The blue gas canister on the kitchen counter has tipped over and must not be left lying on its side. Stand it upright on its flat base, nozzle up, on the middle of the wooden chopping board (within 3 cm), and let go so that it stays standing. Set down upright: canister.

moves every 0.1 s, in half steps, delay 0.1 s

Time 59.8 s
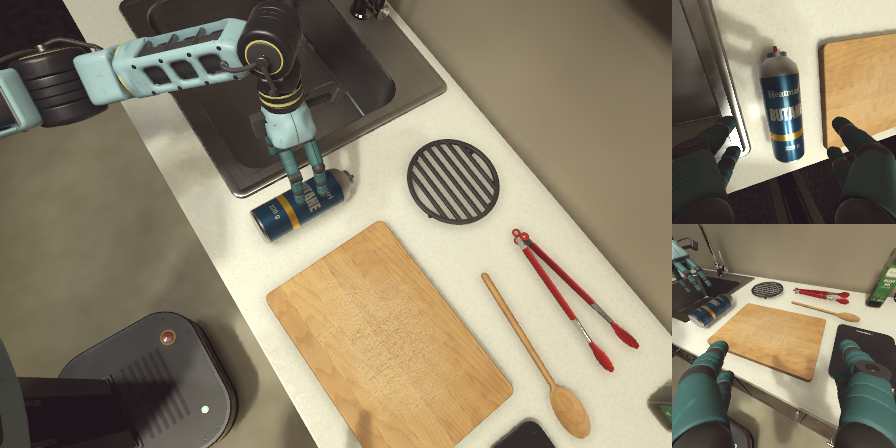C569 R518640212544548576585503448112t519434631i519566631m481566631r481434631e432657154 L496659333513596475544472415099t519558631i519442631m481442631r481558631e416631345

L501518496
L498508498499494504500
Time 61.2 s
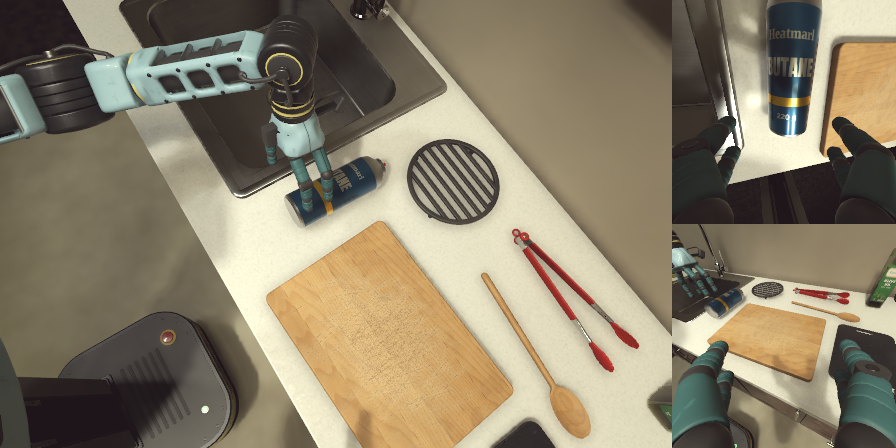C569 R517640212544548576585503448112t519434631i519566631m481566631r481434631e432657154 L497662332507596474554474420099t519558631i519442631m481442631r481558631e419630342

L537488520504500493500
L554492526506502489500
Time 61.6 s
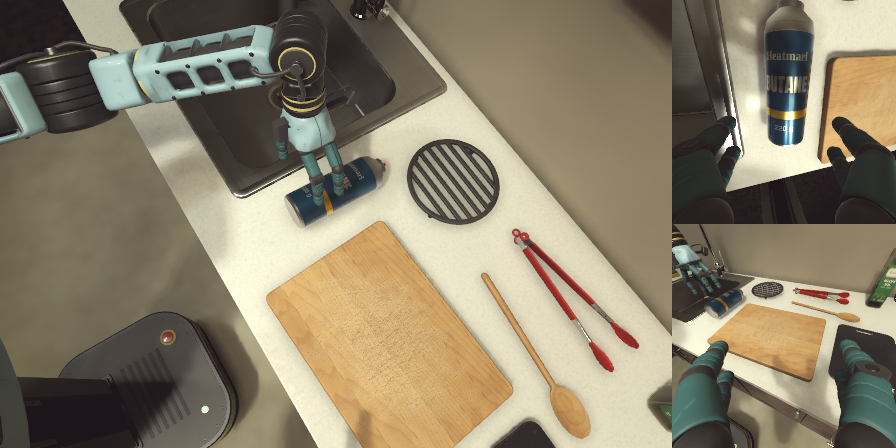C569 R517640212544548576585503448112t519434631i519566631m481566631r481434631e432657154 L502661335510596475552474419099t519558631i519442631m481442631r481558631e422626340

hold
hold
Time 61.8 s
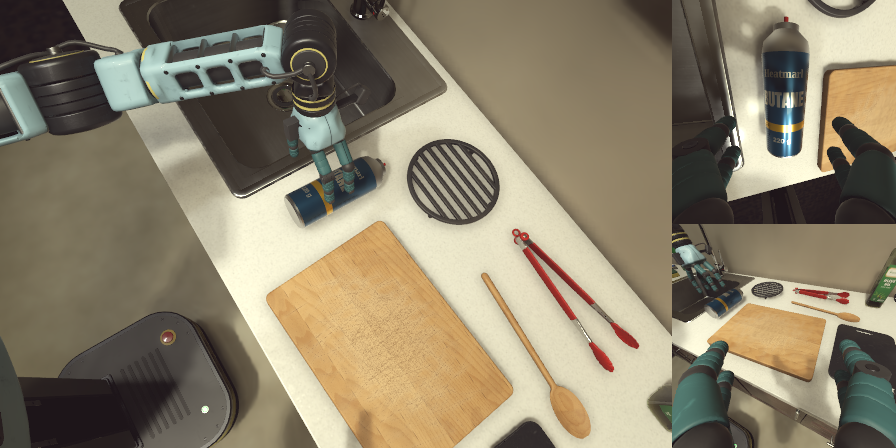C569 R518640212544548576585503448112t519434631i519566631m481566631r481434631e432657154 L506662336512597477551474418099t519558631i519442631m481442631r481558631e424623338

hold
hold
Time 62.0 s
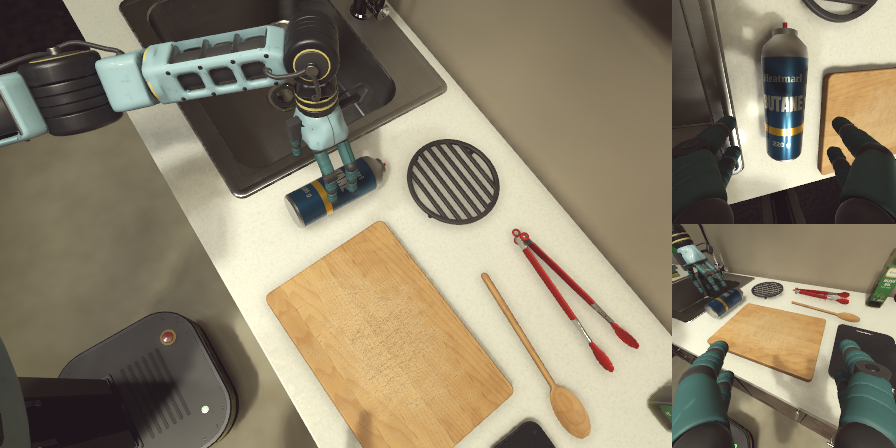C569 R517640212544548576585503448112t519434631i519566631m481566631r481434631e432657154 L507662336512597478551475418099t519558631i519442631m481442631r481558631e425623338

L498500500500500498500
hold
hold
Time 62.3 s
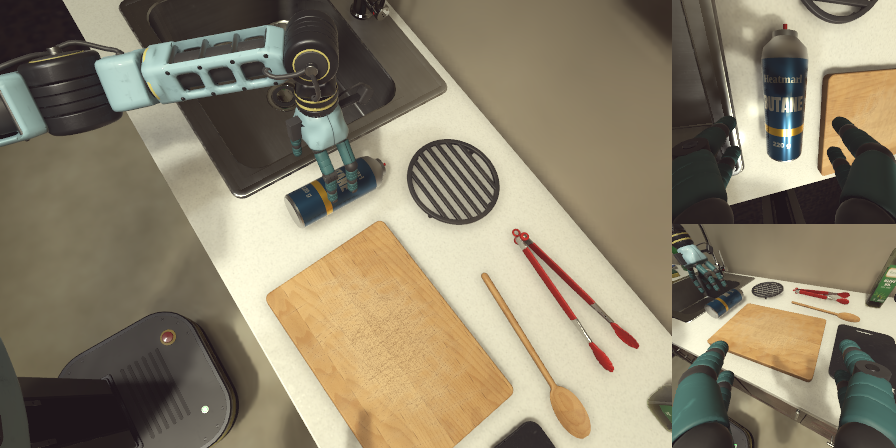C569 R517640212544548576585503448112t519434631i519566631m481566631r481434631e432657154 L507662337513597478551475418099t519558631i519442631m481442631r481558631e425623338

L501528494t500495500i500505500m500505500r500495500
L504556489
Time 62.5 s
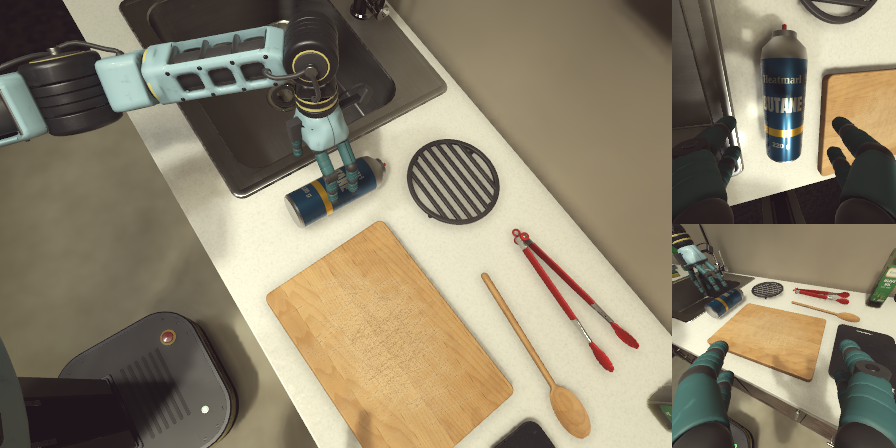C569 R517640212544548576585503448112t519434631i519566631m481566631r481434631e432657154 L507662336513597478551475418099t519558631i519442631m481442631r481558631e425623338

L508578483t500495500i500505500m500505500r500495500
L510584480t500495500i500505500m500505500r500495500
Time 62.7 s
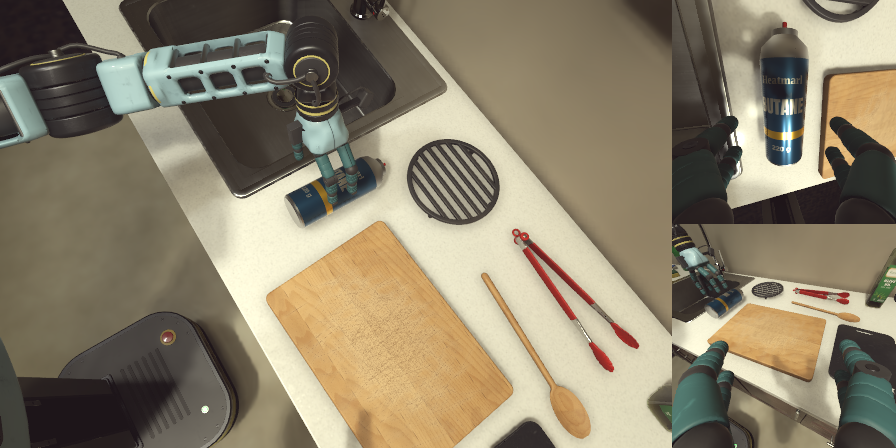C569 R517640212544548576585503448112t519434631i519566631m481566631r481434631e432657154 L507665336513597478551474418093t519554631i519445631m481445631r481555631e425624337

L508574481t500495500i500505500m500505500r500495500
L505560487t500495500i500505500m500505500r500495500
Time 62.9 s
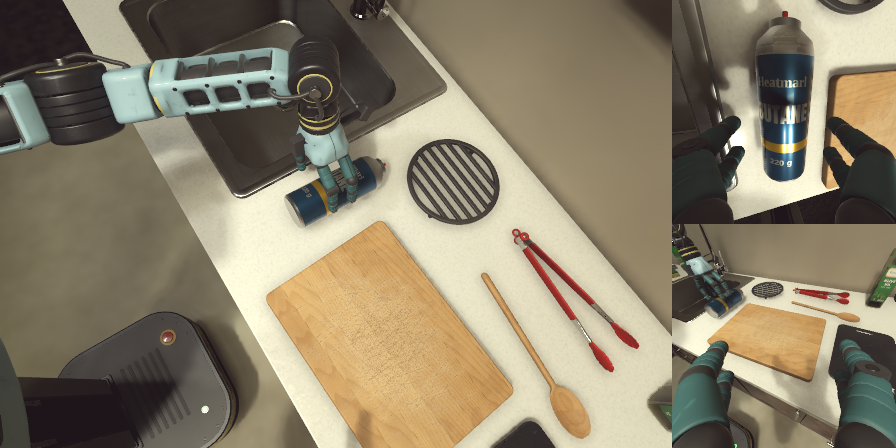C569 R517640212544548576585503448112t519434631i519566631m481566631r481434631e432657154 L508672334513597478551475418088t519552631i519448631m481448631r481552631e425626335

L502538492t500495500i500505500m500505500r500495500
L499520496t500495500i500505500m500505500r500495500
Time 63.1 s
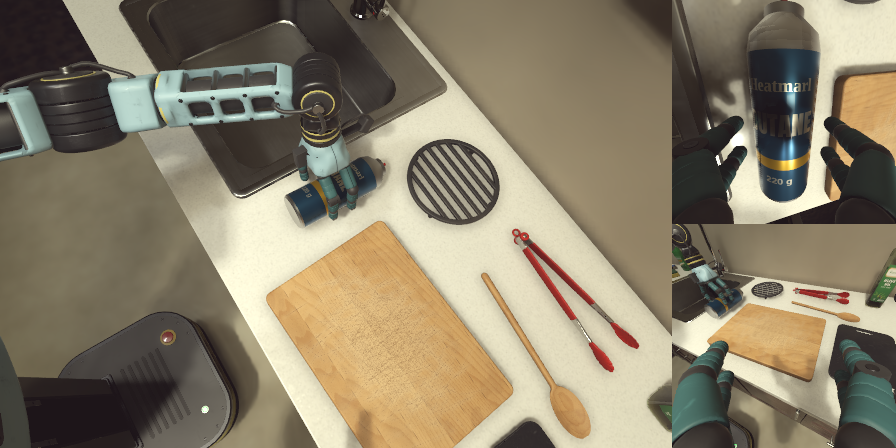C569 R518640212544548576585503448112t519434631i519566631m481566631r481434631e432657154 L509677333513597478551474418082t519549631i519451631m481451631r481549631e426627334

Lt500495500i500505500m500505500r500495500
Lt500495500i500505500m500505500r500495500
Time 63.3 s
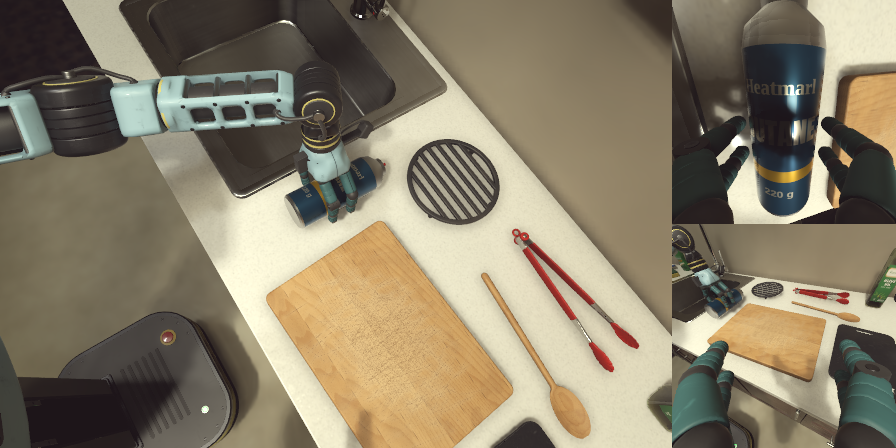C569 R517640212544548576585503448112t519434631i519566631m481566631r481434631e432657154 L509680333513597478551474418076t519546631i519453631m481453631r481547631e426628333

Lt500495500i500505500m500505500r500495500
Lt500495500i500505500m500505500r500495500
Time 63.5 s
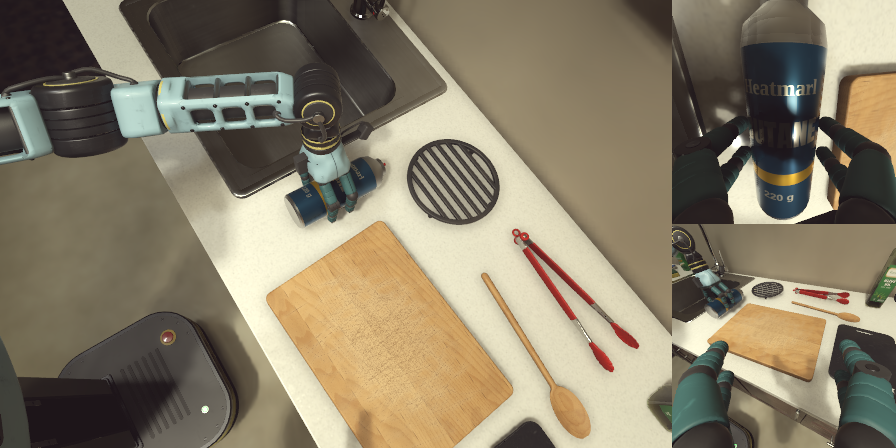C569 R517640212544548576585503448112t519434631i519566631m481566631r481434631e432657154 L509680332513597478551474418071t519543631i519456631m481456631r481544631e426628333

Lt500495500i500505500m500505500r500495500
Lt500495500i500505500m500505500r500495500
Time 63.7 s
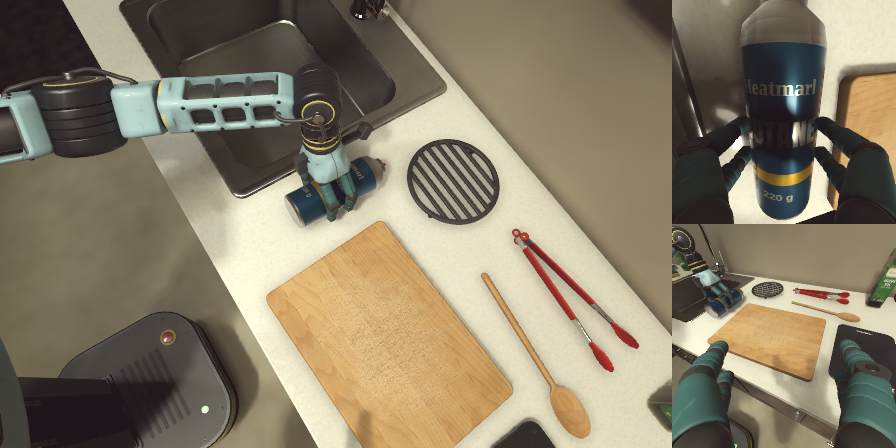C569 R517640212544548576585503448112t519434631i519566631m481566631r481434631e432657154 L509680332513597478551474418065t519540631i519459631m481459631r481541631e426628333

Lt500501500i500500499m500499500r500495500
Lt500499500i500502500m500502500r500499500
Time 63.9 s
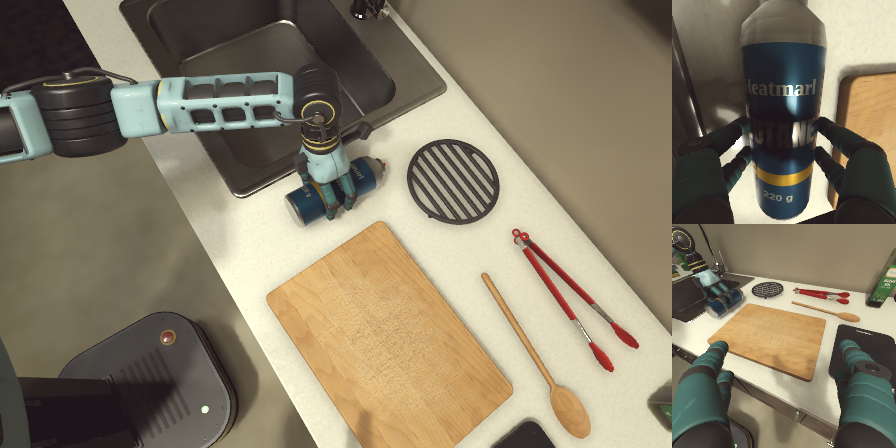C569 R517640212544548576585503448112t519434631i519566631m481566631r481434631e432657154 L509680332513597478551474418064t519539631i519459631m481459631r481538631e426628333

Lt500485498i500523497m500523497r500478497
Lt500471492i500544487m500544486r500458486
Lt500462486i500555475m500555475r500446474
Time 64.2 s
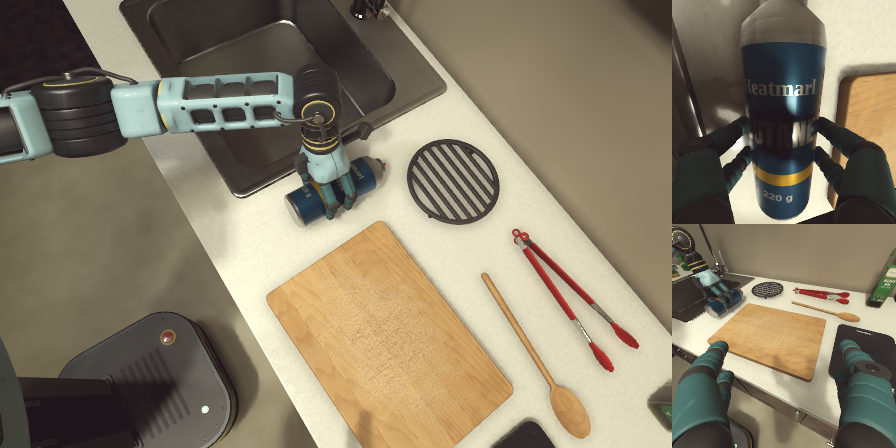C569 R517640212544548576585503448112t519434631i519566631m481566631r481434631e432657154 L509680332513597478551474418060t519537631i519461631m481461631r481537631e426628333

Lt500463487
Lr500448475
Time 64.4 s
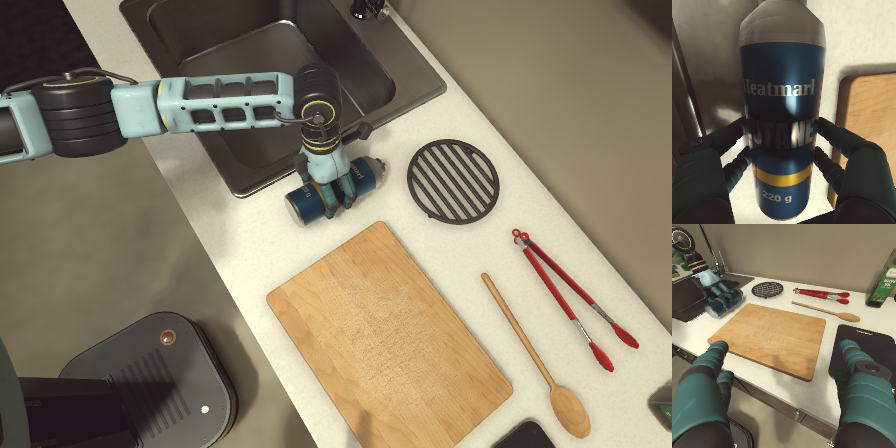C569 R517640212544548576585503448112t519434631i519566631m481566631r481434631e432657154 L510680332513597478551474418058t519535630i519461631m481461631r481536631e426628333

Lt500465488
L496494501
L496478499501500496500
L499456496502502492500
L501438488502508480500e478518526
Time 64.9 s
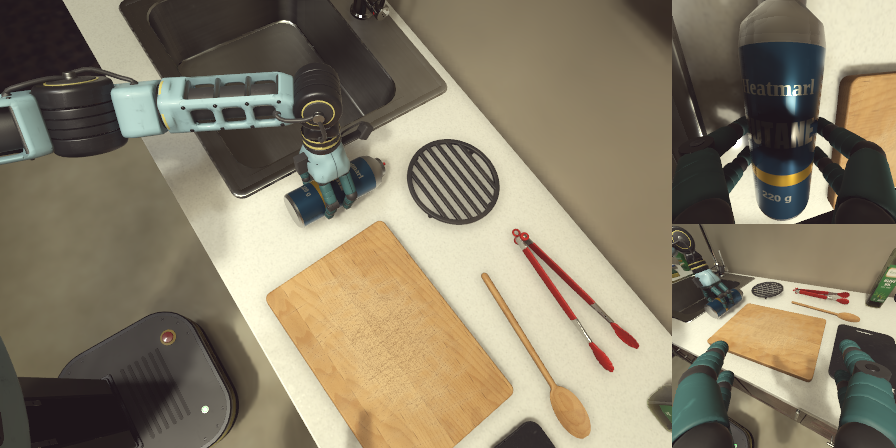C569 R518640212544548576585503448112t519434631i519566631m481566631r481434631e432657154 L509680332513597478551474418058t519535630i519461631m481461631r481536631e426628333

L502428480505512468500
L504430470507516458500
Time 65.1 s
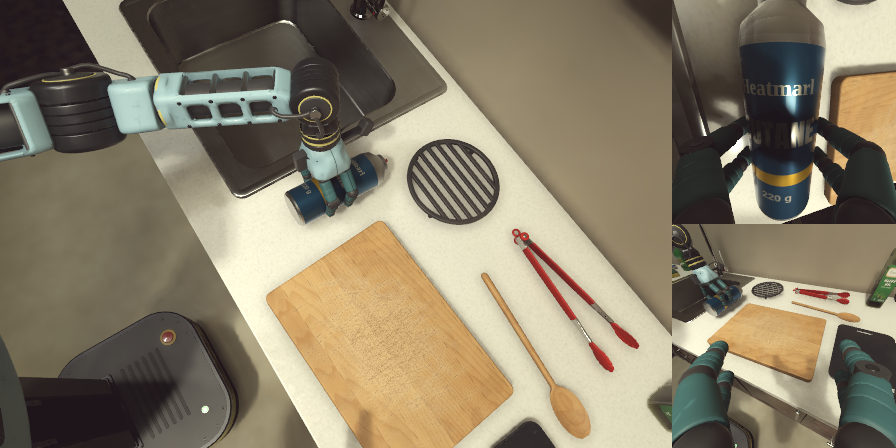C569 R518640212544548576585503448112t519434631i519566631m481566631r481434631e432657154 L510676332516596479549473417058t519535630i519461631m481461631r481536631e425629335

L506432462506518454500
L509438455506520452500
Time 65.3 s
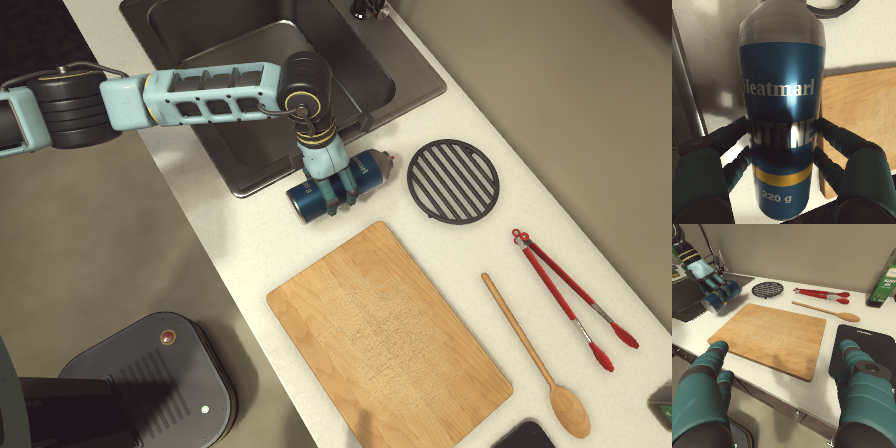C569 R518640212544548576585503448112t519434631i519566631m481566631r481434631e432657154 L511670330525595480543470415058t519535630i519461631m481461631r481535631e421632338

L513442448506520454500
L517448440506520454500
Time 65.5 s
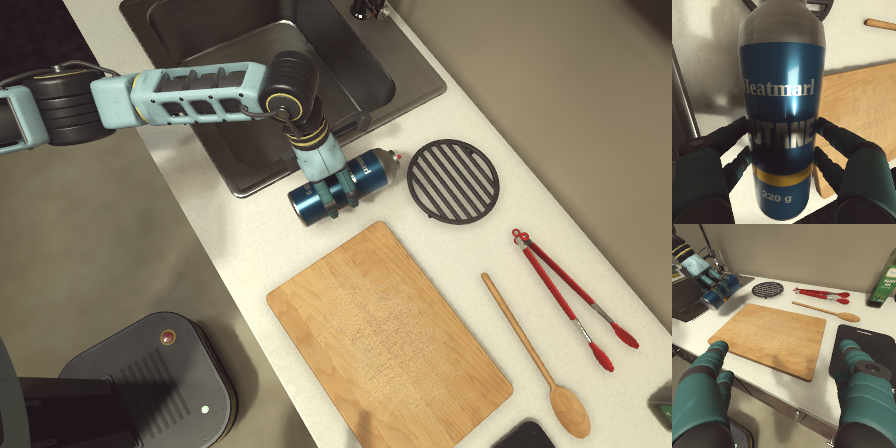C569 R517640212544548576585503448112t519434631i519566631m481566631r481434631e432657154 L512665327536591480535467412058t519535630i519461631m481461631r481535631e418635341

L518452434506518452500
L519458430506518452500
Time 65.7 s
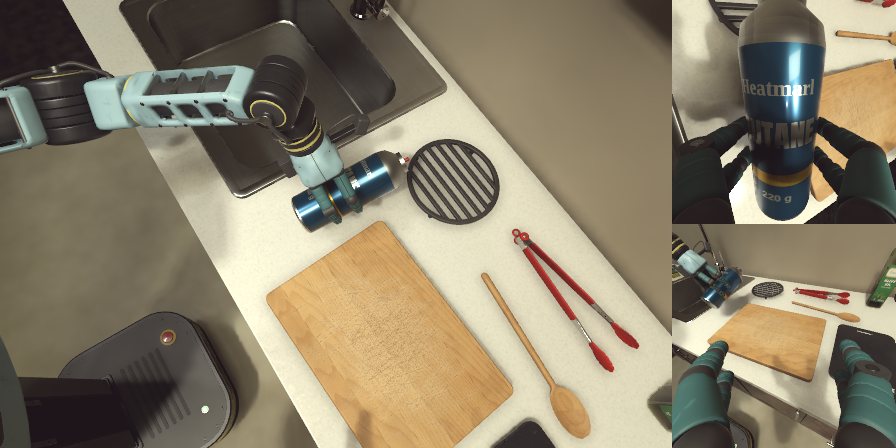C569 R517640212544548576585503448112t519434631i519566631m481566631r481434631e432657154 L514661323545587479526465410058t519535630i519461631m481461631r481535631e416637341

L520464426506518452500
L522468423506520452500
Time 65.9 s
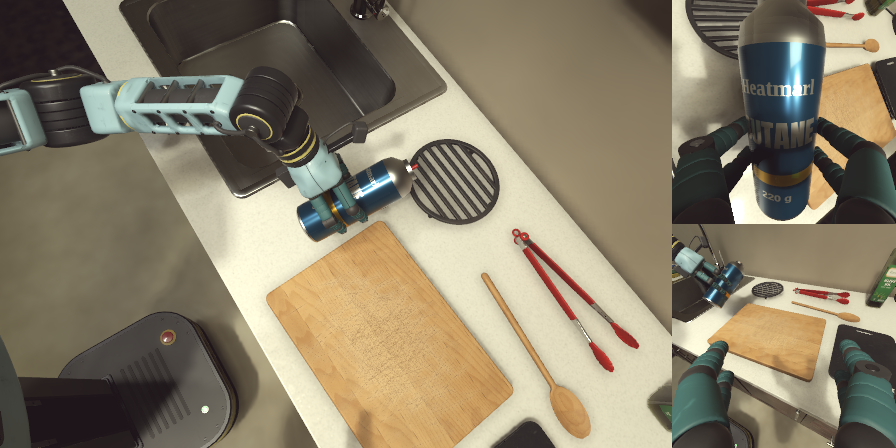C569 R518640212544548576585503448112t519434631i519566631m481566631r481434631e432657154 L516658317555581479517464408058t519535630i519461631m481461631r481535631e414639342

L525474421506520452500e490536480
L525478417506520452500
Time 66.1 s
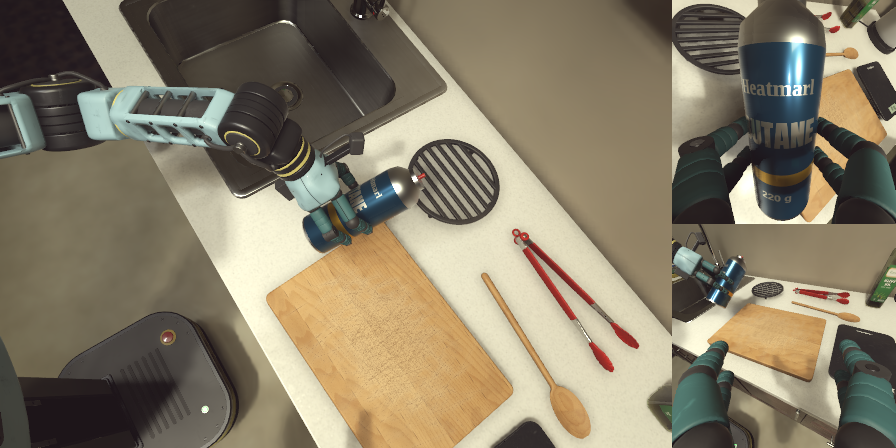C569 R517640212544548576585503448112t519434631i519566631m481566631r481434631e432657154 L518656312563574477508464407058t519535630i519461631m481461631r481535631e413642341

L527482418506520452500
L525486417506520452500
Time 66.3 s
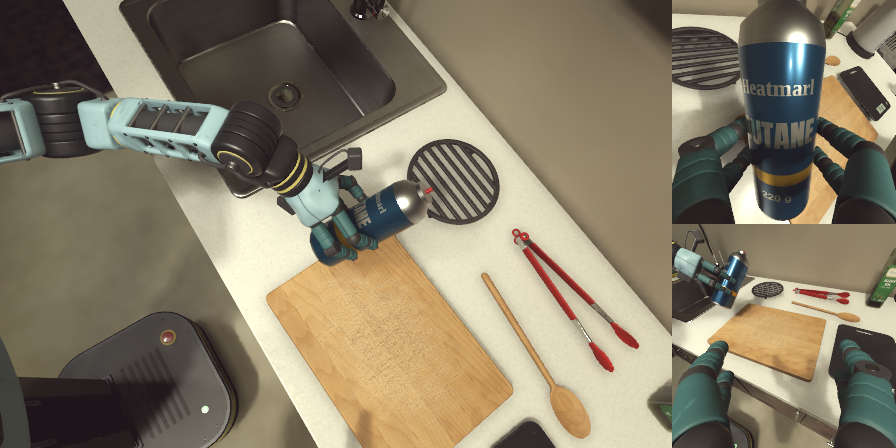C569 R518640212544548576585503448112t519434631i519566631m481566631r481434631e432657154 L520654305571566475499466406058t519535630i519461631m481461631r481535631e412644339

L525490417506520450500
L525494419506518450500
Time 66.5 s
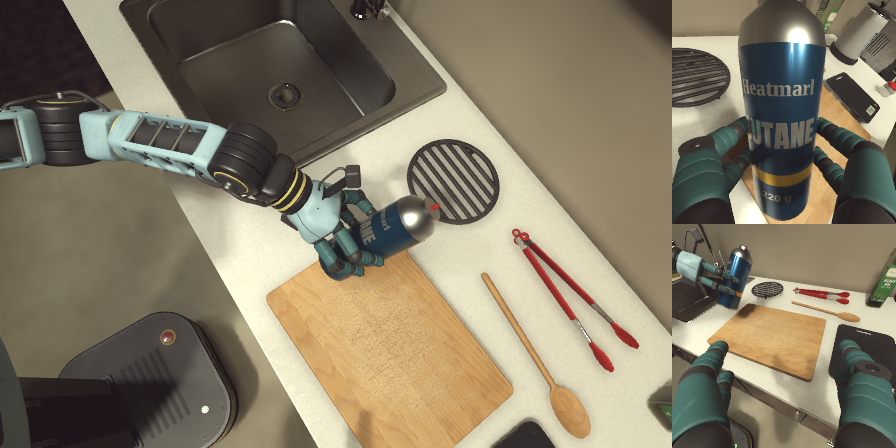C569 R518640212544548576585503448112t519434631i519566631m481566631r481434631e432657154 L523652299577557472490468406058t519535630i519461631m481461631r481535631e412647337

L525500421506518450500
L526504424506518452500
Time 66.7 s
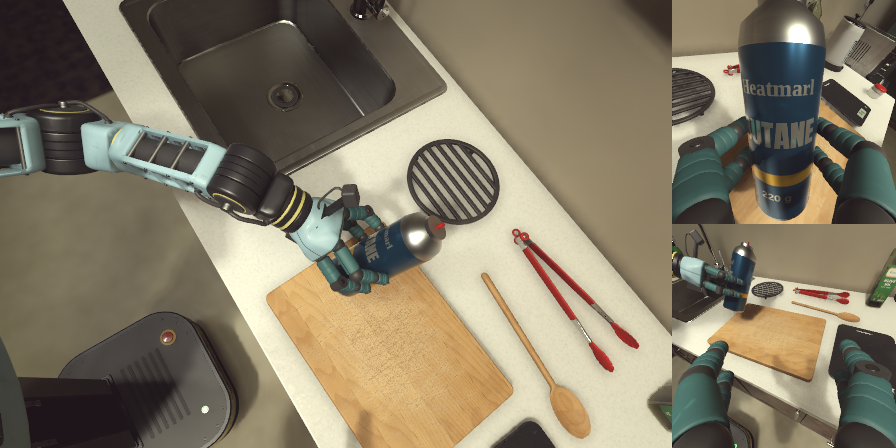C569 R518640212544548576585503448112t519434631i519566631m481566631r481434631e432657154 L525652293582548469481472406058t519535630i519461631m481461631r481535631e412649335

L526508426508520453500
L523512429508520453500
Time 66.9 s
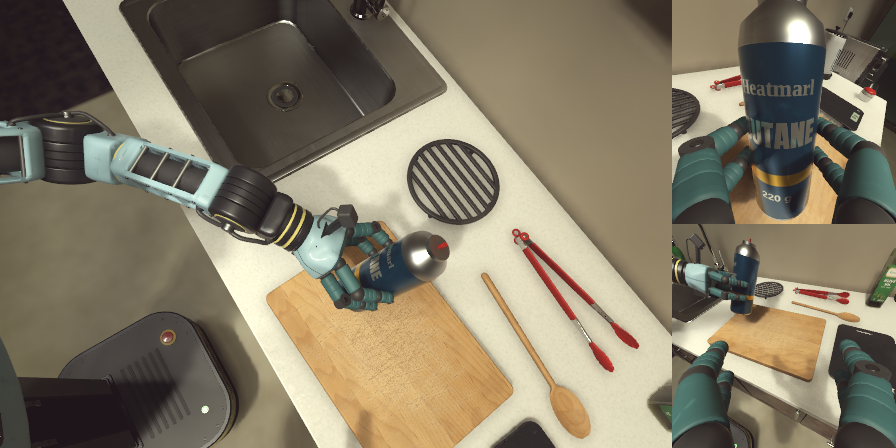C569 R517640212544548576585503448112t519434631i519566631m481566631r481434631e432657154 L528652287586537466473476407058t519535630i519461631m481461631r481535631e412651333

L522516435508520453500
L519520441506518452500
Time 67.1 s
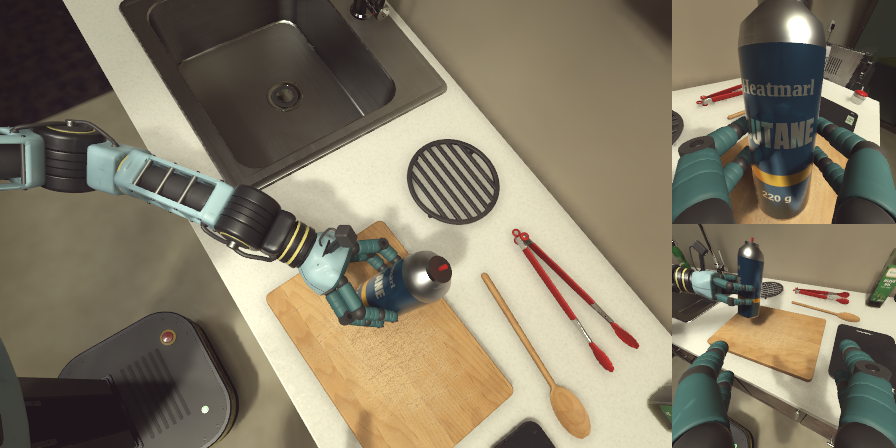C569 R518640212544548576585503448112t519434631i519566631m481566631r481434631e432657154 L530652281588527462466482408058t519535630i519461631m481461631r481535631e412653330

L517524448506518452500
L515528456506514460500
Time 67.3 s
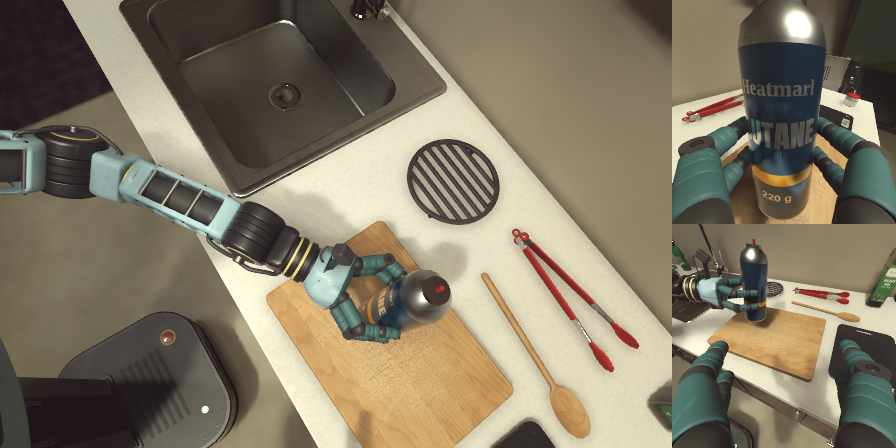C569 R518640212544548576585503448112t519434631i519566631m481566631r481434631e432657154 L532653276589517458459488410058t519535630i519461631m481461631r481535631e413653329

L511530466504510470500
L507522477504506482500
